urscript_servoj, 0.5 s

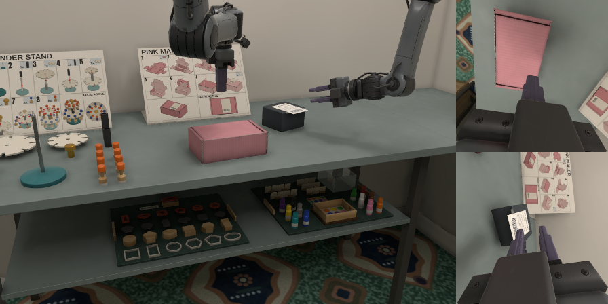R joints 29 50 -119 66 67 7 -8, 406 -338 149, 84 47 -27, 27 7 96, 26. L joints 12 -5 -40 83 34 -97 94, 428 2 203, 0 0 -100, 100 -4 0, 0. Torso joints 685. Base. Camera -782 527 522, 84 -38 -38, -41 -91 1
servoj([0.5031, 0.8763, -2.0768, 1.1459, 1.1741, 0.1174, -0.1419]) # right
rq_move(183) # right
servoj([0.2130, -0.0905, -0.7038, 1.4520, 0.5989, -1.6933, 1.6427]) # left
rq_move(255) # left
set_torso([0.685])
set_base([0.000, 0.000, 0.0000])

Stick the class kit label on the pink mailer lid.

servoj([0.5134, 0.8863, -2.0867, 1.1668, 1.1740, 0.1124, -0.1497]) # right
servoj([0.2164, -0.0875, -0.7061, 1.4594, 0.6010, -1.7013, 1.6427]) # left
rq_move(254) # left
set_torso([0.652])
